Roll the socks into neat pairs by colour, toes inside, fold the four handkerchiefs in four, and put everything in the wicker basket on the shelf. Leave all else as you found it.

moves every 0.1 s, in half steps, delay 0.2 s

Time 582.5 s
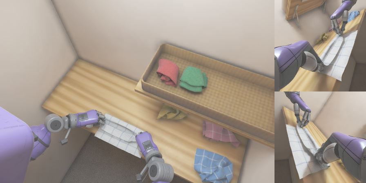C560 R486727317485592536464461585000t517545624i522554627m505547624r488547622e498687207 L440727338536592514414539468000t512459625i517448626m503449626r487453622e354685269

R495508482 L490508483498500505500
R493506483496500497500 L490508483498500505500
R496504489
hold
hold
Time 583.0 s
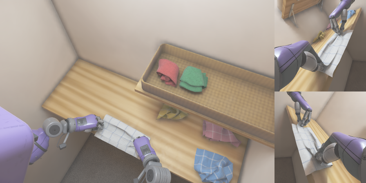C560 R484729313487594532463465586000t517545624i522554627m505547624r488547622e496688204 L438729333532594512412534467000t512459625i517448626m503449626r487453622e352685267

hold
hold
R500502491497500499500e493502495 L496500497
R497502486496500497500 L496500493499500503500
R493502483496500497500 L495500491
R493500483 L495500491498498505500
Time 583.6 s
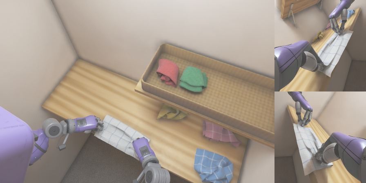C560 R484729311487594531463466587000t517545624i522554627m505547624r488547622e496688204 L438729333532594512412534467000t512459625i517448626m503449626r487453622e352685267

R494502481497500499500 L493500492
R496500484496500497500 L495498491499500503500
R497500490
R500500496
hold
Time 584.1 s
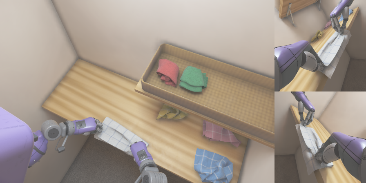C560 R481729307489595529463469587000t517545624i522554627m505547624r488547622e494688200 L437729330529595511411531467000t512459625i517448626m503449626r487453622e351685265

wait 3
R506484506503500501500 L499484507501500497500
R509468511506500503500 L501470511502500495500
R511458515509500504500 L503460514504500491500
R510458517509500504500 L504460516504498491500
R517454534509500504500 L509454529504498491500
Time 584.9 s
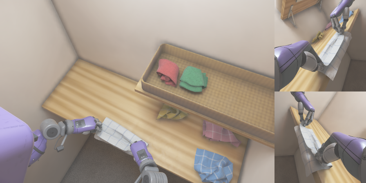C560 R482725309487594532463466587000t517545624i522554627m505547624r488547622e496687200 L437725331532594511412534467000t512459625i517448626m503449626r487453622e350684266

R526452550512500505500 L515452542504500491500
R532450560512500505500 L519450554505500488500
R530452561512500505500 L520454555505500488500
R529458559509500504500e511496556 L521460554503500489500e529500539
R528470558508500502500 L521470554502500492500
